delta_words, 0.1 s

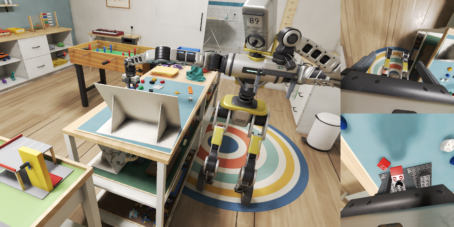R -232 594 1302, 0 100 0, 89 0 -45, 31. L 417 321 763, 0 100 0, -94 0 34, 110. Base. Camera 667, 2 50 87, 100 -5 0

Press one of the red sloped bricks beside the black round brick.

R left 24 down 11 near 27 ccw 1 close 31 L right 0 B500500500
